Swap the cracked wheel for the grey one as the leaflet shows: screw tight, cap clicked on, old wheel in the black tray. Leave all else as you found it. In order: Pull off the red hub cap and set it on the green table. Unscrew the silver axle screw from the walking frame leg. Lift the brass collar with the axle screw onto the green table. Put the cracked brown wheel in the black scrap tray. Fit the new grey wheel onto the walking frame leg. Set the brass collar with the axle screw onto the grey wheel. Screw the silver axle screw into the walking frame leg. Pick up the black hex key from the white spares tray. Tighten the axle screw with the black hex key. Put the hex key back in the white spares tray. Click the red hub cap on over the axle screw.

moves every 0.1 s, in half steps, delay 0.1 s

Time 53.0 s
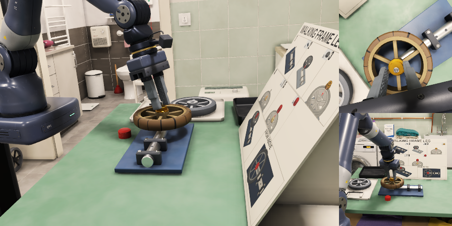C517 R495557446525596486452500412024e421451486

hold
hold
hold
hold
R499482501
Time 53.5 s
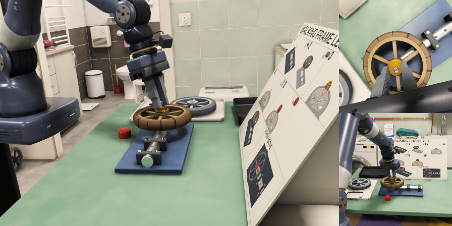C517 R495557445524596486452500412023e421451486

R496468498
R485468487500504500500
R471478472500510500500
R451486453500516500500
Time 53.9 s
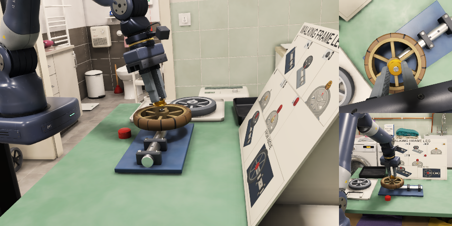C517 R492551443524596486449500414024e417449487

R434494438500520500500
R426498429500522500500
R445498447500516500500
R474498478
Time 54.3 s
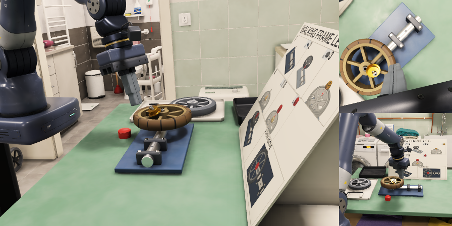C517 R479551429522596483438500422000e411447483

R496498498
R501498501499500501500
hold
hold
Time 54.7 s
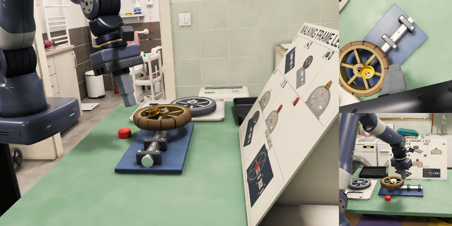C517 R478550429521596482437500422000e411447483

R501498504502494496540
R504498510500486492540
R506498516502476487540
R512500522505470485540
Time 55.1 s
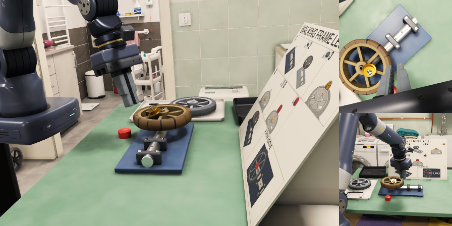C517 R479550431528595486446503416018e409447484

R513500523505466482532
R512498525504464480500
R510496526504464480500
R513496526504464480500
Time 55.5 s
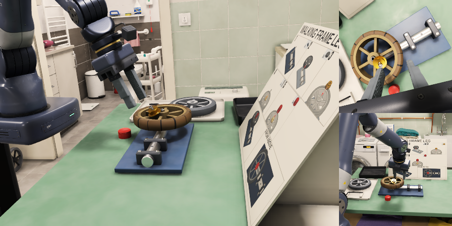C517 R482550436543590497470511405050e407446483

R512498525505468482500
R509498522505470485500
R506498516502478487500
R505498512502484490500
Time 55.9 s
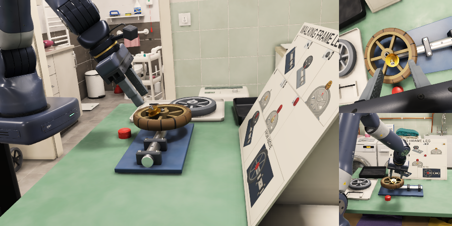C517 R484550441552585510493516402050e407447481

hold
hold
hold
R504512504501500499494
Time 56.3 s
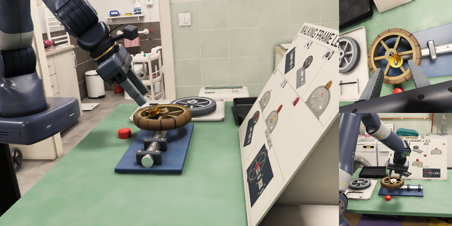C517 R485550441553584512496516401050e407447480

R511526506500500497500
R514530506
R514526506
R513522505
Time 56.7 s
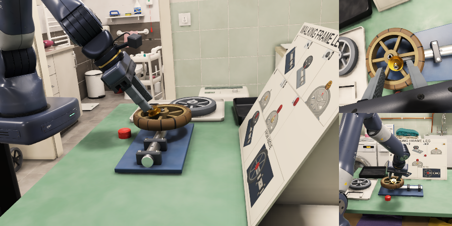C517 R488556443554583512497517401044e411449478

R511518503
R506510500
hold
hold
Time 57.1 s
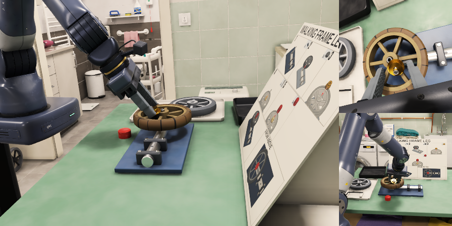C517 R489559443554583512497517401044e413451477

R499498501
hold
R501500501
R501502501500500500460
R501502501500500500460
R499500501500500500460
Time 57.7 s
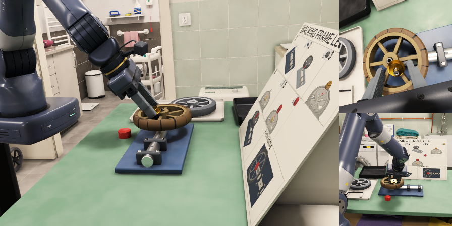C517 R490559443554583512497517401034e414451477

R499500501500500500465
hold
hold
hold
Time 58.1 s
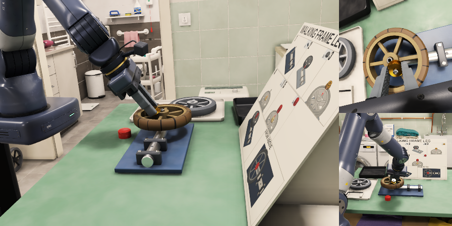C517 R490559443554583512497517401025e414451477

hold
R497482500
R496466498
R496458496500502500500
R493462493501504501500
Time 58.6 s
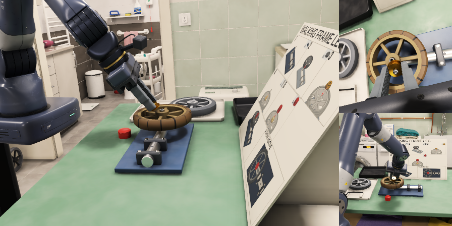C517 R489553443554583512496517401025e411449479

R484474482501512507500
R473490473501520513500
R466496463499526517500
R463498458501530518500
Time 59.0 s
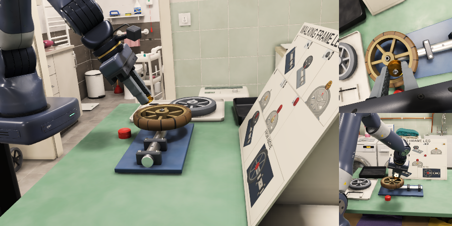C517 R484550437548587506481516403025e408447481

R461498457502532520500
R461498457501532521500
R459498459501532521500
R459500456501532521500
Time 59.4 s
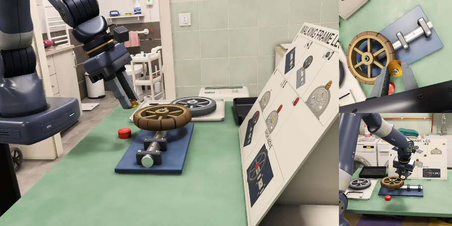C517 R476550428535594497456513411025e407447480

R459500459502532520500
R462500462501532518500
R465504465499530520500
R467512468501530521500
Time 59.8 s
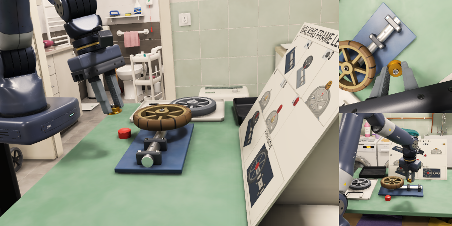C517 R468550419520598491435506424025e408448477

R470532471501526516500
R471552472501518510500
R481576482500508506500
R492590494
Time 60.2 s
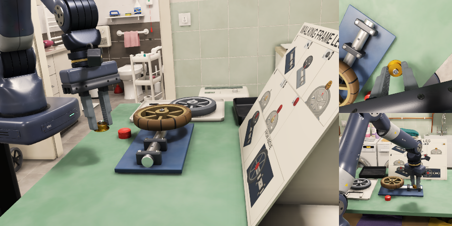C517 R462562413510599490425501434025e412453470

R497578500
R499558501500500500500
R499538501
R497528503
